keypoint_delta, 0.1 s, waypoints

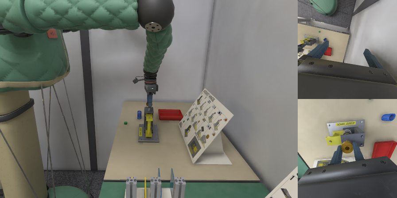R 17 404 1073, 0 100 0, -17 0 99, 33. L -315 -38 1564, 0 100 0, -2 0 100, 110. Base. Camera 602, 1 33 94, 100 -3 0

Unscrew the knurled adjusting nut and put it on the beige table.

R495478473494500528508501466 L500500499500499501500500501 B500500500
